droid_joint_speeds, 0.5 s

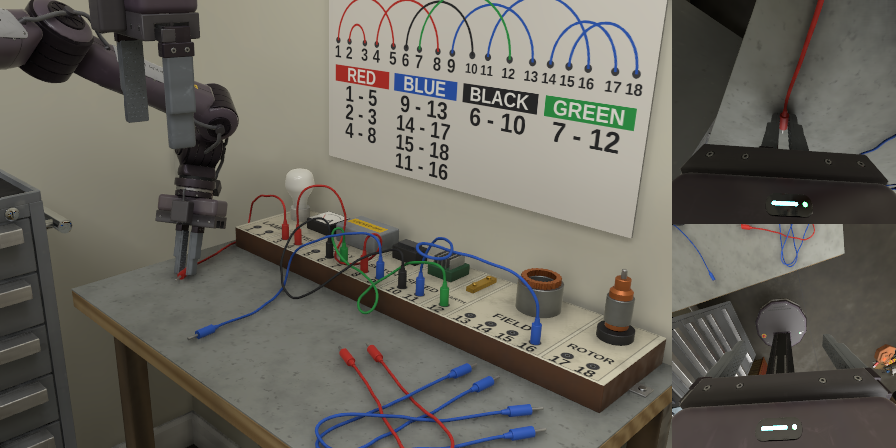R joints 163 25 -114 127 -54 58 -163, 303 -52 379, 0 0 -100, 0 -100 0, 110. L joints 86 41 -129 43 -74 41 -48, 488 441 15, -27 -23 -94, 65 -76 0, 12. Torso joints 736. Base. Camera 106 -675 512, 49 80 -34, 85 -52 0

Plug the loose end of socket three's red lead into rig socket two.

[0.01, 0.01, 0.00, 0.00, 0.00, 0.00, 0.00, 0.00, 0.35, 0.38, 0.16, 0.64, 0.07, -0.49, 0.20, 1.00, -0.001, 0.000, 0.000, 0.000]
